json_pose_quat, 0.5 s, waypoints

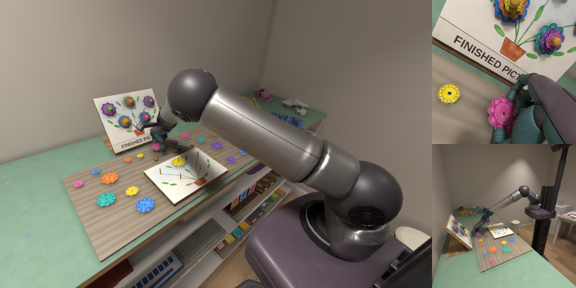R 727 185 19, -1 -1 -100, 100 9 -1, 29, tips 16 16 107, 16 77 107, 6 44 68, -10 41 61, -22 40 55. Base. Camera -3 366 542, 69 -47 -56, -51 -86 9
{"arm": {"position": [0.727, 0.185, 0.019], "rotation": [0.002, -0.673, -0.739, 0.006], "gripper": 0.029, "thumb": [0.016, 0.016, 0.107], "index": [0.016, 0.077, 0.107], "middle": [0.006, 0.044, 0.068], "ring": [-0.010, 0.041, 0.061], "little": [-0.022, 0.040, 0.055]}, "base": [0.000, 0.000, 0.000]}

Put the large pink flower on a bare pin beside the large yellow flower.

{"arm": {"position": [0.673, 0.134, 0.080], "rotation": [-0.001, -0.628, -0.778, 0.001], "gripper": 0.014, "thumb": [0.016, 0.026, 0.104], "index": [0.017, 0.067, 0.105], "middle": [0.006, 0.044, 0.065], "ring": [-0.010, 0.043, 0.057], "little": [-0.022, 0.041, 0.052]}}
